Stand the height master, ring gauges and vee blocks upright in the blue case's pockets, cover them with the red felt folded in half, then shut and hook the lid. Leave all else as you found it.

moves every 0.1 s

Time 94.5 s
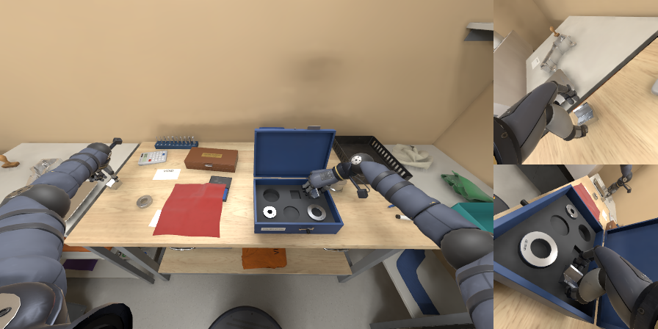C543 R573645361500598519400500501038t515518625i524570626m507571625r490543556l478542551e613585280 L338647380501600504598500483052t515487625i524420625m506420625r490460567l479461560e390577300 E510543

R500496500t500498500i500505500m500504500 L501517501t500496500i500505500m500505500e505505503
R500492500t500495500i500509500m500508500r500499502l500499501 L500510501t500496500i500505500m500505500
R500487500i500507500m500506500r500497503l501498505 Lt500496500i500505500m500504500
R500485499t500498500r500498506l500499504 Lt500496500i500505500m500504500
R500484499t500501500i500501500r500499504l501498504 Lt500496500i500501500m500505500
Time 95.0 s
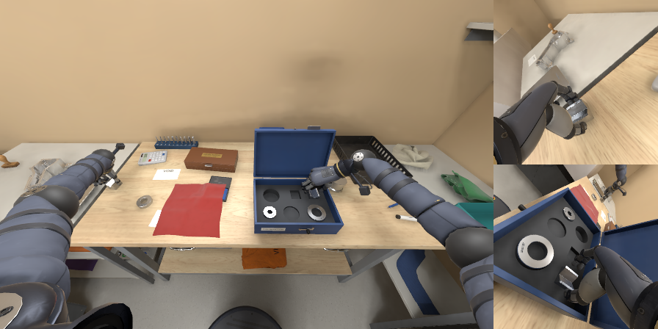C543 R573640361500598519400500501051t515513625i524579625m507579625r490540560l478540554e614584279 L338652380501600507599500483040t515481625i524427626m506426625r490460567l479461560e392579301 E510543

R500483500l501499504 Lt500495500m500499500
R501482500r500500502l501500504 Lt500497499i500503499m500501499r500500499
R501483500r500500502 Lt500489497i499508498m500506498r500500497l500500498
R500489500r500500502l500500502 Lt501481495i499512498m500511497
Rr500500502 Lt502478495i499512498m500511497r500500497l501500497
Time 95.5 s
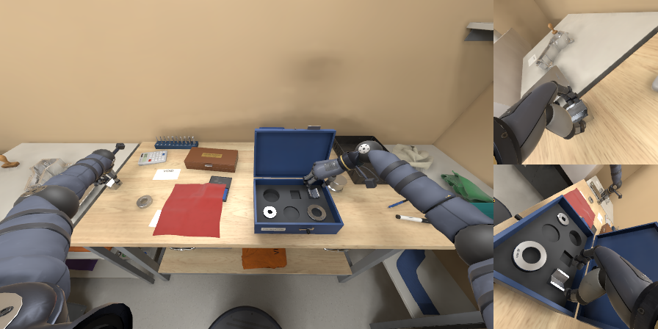C543 R573632361500598519400500501050t515514625i524579625m507579625r490540564l479539559e616580279 L339652380501600507599500483035t515479624i524428625m506428625r490460564l478461558e392579301 E510543

Rr500500502 Lt502478495i499512498r500500497
Lm499510497r500500497l501499498
Lt502478494r500500497l501499498
Lr500500497l500500498
Lm500511497l500500498
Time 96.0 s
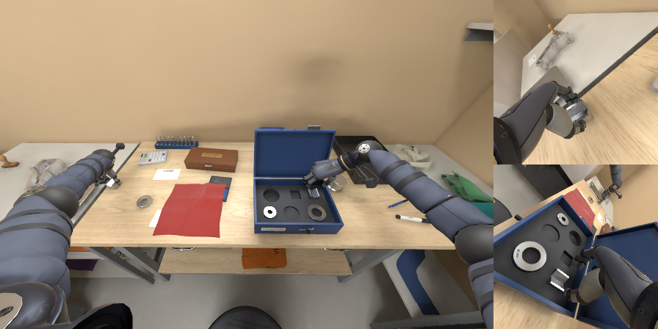C543 R573632361500598519400500501050t515514625i524579625m507579625r490540566l478539560e616580279 L339652380501600507599500483034t515478624i524429626m506429625r490460560l479460554e392579301 E510543

L501499500r500499497l500500498
hold
Ll500499498
hold
Lr500499499
R507499498500504501500t500492500i500508500m500509500 L500495500
